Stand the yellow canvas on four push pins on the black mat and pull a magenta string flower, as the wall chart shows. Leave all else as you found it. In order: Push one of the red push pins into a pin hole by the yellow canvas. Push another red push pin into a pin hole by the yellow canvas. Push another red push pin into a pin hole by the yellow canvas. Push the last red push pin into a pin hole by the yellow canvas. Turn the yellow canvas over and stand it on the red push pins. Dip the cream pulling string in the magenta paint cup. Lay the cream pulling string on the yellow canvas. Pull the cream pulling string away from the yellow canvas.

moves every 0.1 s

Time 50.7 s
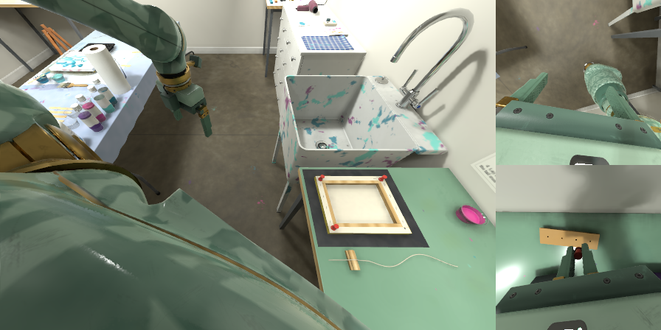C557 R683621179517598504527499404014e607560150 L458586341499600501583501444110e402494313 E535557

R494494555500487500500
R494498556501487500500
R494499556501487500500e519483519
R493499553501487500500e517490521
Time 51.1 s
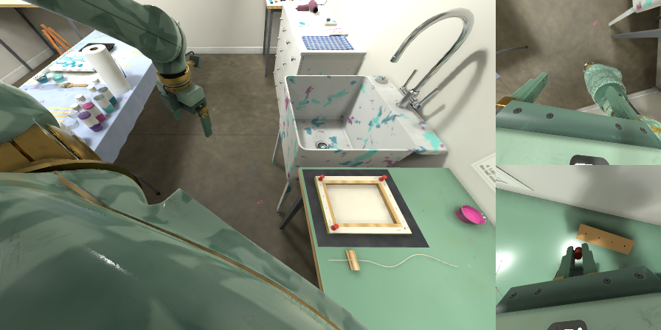C557 R680620203516599507545499411014e614553157 L458586341499600501583501444110e402494313 E535557

R493499550501488500500e512507523
R491500550501488500500e507523525
R487500553501487500500
R479499551500487500500
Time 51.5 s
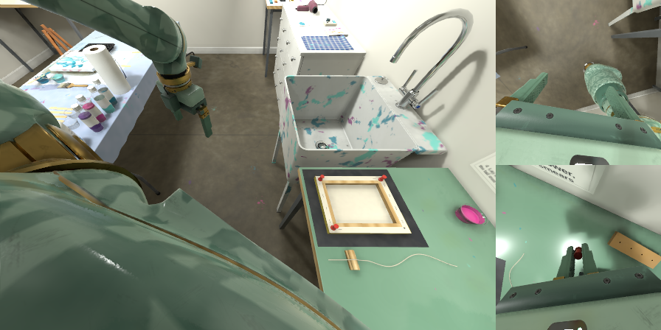C557 R675620225514599510561500420014e617560168 L458586341499600501583501444110e402494313 E535557

R472499548500487500500
R463500539501487500500
R456500532501487500500
R452501527500487500500
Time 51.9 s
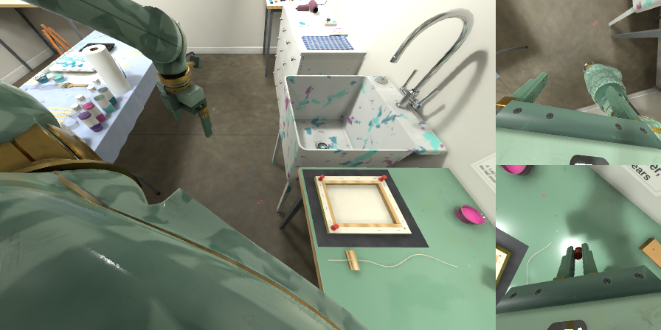C557 R660620242512598513575499434014e618565172 L458586341499600501583501444110e403494313 E535557

R451503526500487501500
R454506529500487501500e497516511
R458508534500487501500e496523520
R462510539500487501500e496526529
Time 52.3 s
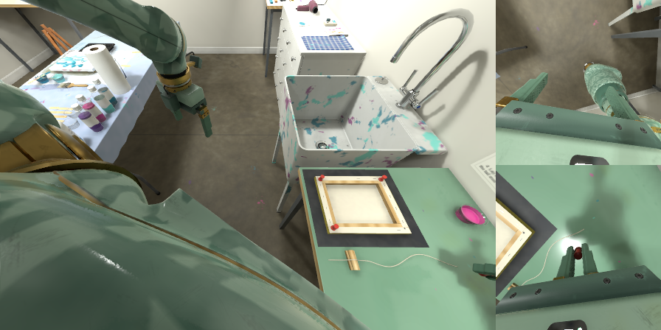C557 R640622255509599515586499449014e616571177 L458586341499600501583501444110e403494313 E535557

R467511543501487500500e495526535
R471512545501488500500e493525539
R474512545500488500500
R478511539500489500500
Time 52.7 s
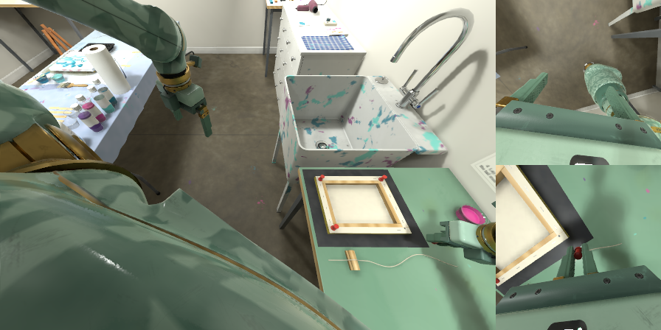C557 R627627274506599516594500467014e613581194 L458586341499600501583501444110e402494313 E535557

R483508529501492500500
R491504516501495500500
R497501505
hold
